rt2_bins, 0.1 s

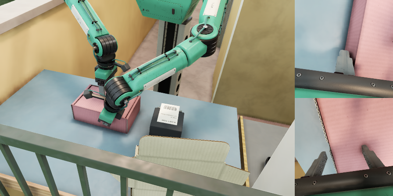R 625 -6 869, 2 0 -100, 98 17 2, 80. L 752 73 833, -10 -37 -92, -97 -17 18, 0. Base. Camera 1261 472 1461, -71 -32 -62, -45 89 6

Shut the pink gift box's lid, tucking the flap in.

0 129 128 137 128 128 127 69 132 129 130 128 128 127 255 128 128 128
